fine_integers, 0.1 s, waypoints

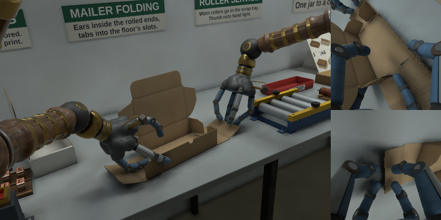R 653 -280 837, -7 43 -90, 60 74 31, 43, tips 0 -31 179, 31 0 179, 0 31 179, -31 0 179. L 596 88 849, 12 -74 -66, -99 -16 0, 140, tips 0 77 179, 59 0 178, 0 -82 179, -37 1 176. Base. Camera -94 362 1283, 83 -41 -38, -47 -88 -8
65298,-28040,83680,-8910,-27357,-5931,4262,0,-3131,17868,3066,5,17867,27,3092,17899,-3065,-5,17887,59555,8785,84929,18731,-15866,8549,14021,0,7745,17886,5932,13,17810,24,-8236,17855,-3728,78,17579,0,0,0

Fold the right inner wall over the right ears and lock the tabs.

65533,-27599,82680,-8810,-27422,-5903,4288,0,-3225,17927,3000,-7,17865,50,3003,17893,-3081,-44,17838,59528,8703,84587,18686,-15834,8668,12848,0,7827,17886,6104,13,17857,-106,-8065,17914,-4740,-26,17886,2,-19,-2
